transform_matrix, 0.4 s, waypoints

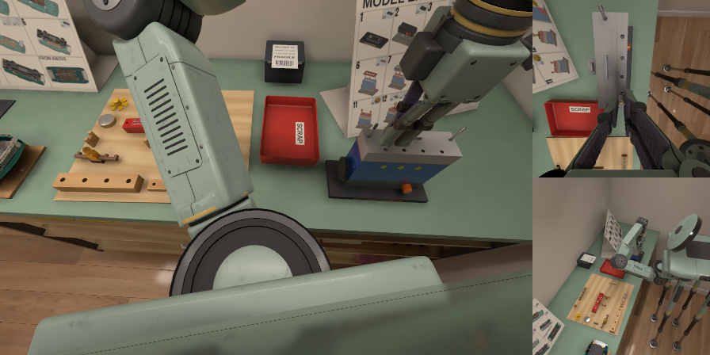R 407 -240 198, 0 0 -100, -98 19 0, 8. Base. Head -8 61. Camera 221 -10 449, 48 -7 -88, -15 -99 0
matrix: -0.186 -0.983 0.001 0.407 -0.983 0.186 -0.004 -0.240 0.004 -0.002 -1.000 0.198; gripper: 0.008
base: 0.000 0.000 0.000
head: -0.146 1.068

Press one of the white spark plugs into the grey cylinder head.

matrix: -0.180 -0.984 0.001 0.407 -0.984 0.180 -0.002 -0.240 0.002 -0.002 -1.000 0.194; gripper: 0.000
